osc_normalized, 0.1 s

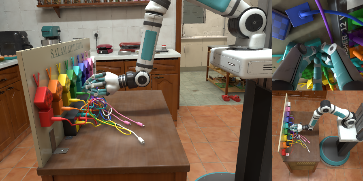R 746 -1 936, 99 0 -14, -4 95 -31, 5, tips 0 -11 145, 12 -4 147, 6 10 146, -6 7 146, -9 -3 145. Base. Camera 515 908 1184, 1 -96 -28, -100 0 -4

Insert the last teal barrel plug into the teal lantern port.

[0.020, -0.002, 0.000, 0.000, 0.000, 0.000, 0.51, 0.000, 0.012, -0.015, -0.012, 0.005, -0.023, -0.007, -0.010, -0.023, 0.005, -0.010, -0.023, 0.012, 0.004, -0.023, 0.000, 0.000, 0.000]
